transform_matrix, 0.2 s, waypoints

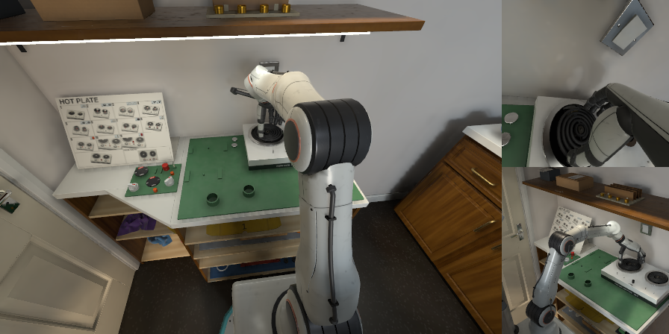R 762 -19 117, 0 -1 -100, 82 -57 1, 105, tips 22 5 177, 30 129 178, 6 133 179, -18 131 173, -40 132 153. Base. Head -7 46. Camera 22 147 631, 69 -8 -72, -12 -99 0
matrix: 0.571 0.821 0.001 0.762 0.821 -0.571 -0.009 -0.019 -0.007 0.006 -1.000 0.117; gripper: 0.105; thumb: 0.022 0.005 0.177; index: 0.030 0.129 0.178; middle: 0.006 0.133 0.179; ring: -0.018 0.131 0.173; little: -0.040 0.132 0.153
base: 0.000 0.000 0.000
head: -0.120 0.800

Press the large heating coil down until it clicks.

matrix: 0.570 0.821 -0.001 0.762 0.821 -0.570 -0.006 -0.019 -0.005 0.002 -1.000 0.126; gripper: 0.090; thumb: 0.022 0.017 0.177; index: 0.030 0.123 0.178; middle: 0.006 0.128 0.178; ring: -0.018 0.130 0.173; little: -0.040 0.133 0.153
